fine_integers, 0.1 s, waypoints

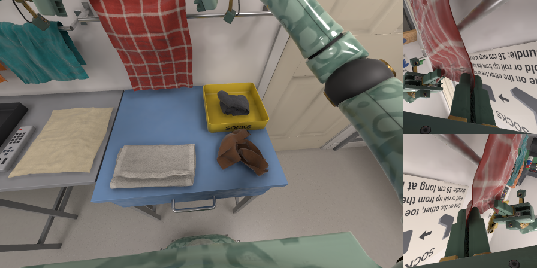R 688 19 1181, 45 87 -20, -80 30 -52, 2. L 693 210 1179, 47 -86 -20, 79 31 52, 2. Base. Head -5 55. Camera 172 -6 1282, 57 -5 -82, -9 -100 0
68832,1943,118095,-13156,12146,3832,196,69318,20980,117933,13049,12214,-3667,193,0,0,0,-871,9611

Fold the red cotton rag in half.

68850,1755,117888,-13172,12098,3802,0,69210,21088,117752,13064,12243,-3630,0,22,-66,6,-873,9611
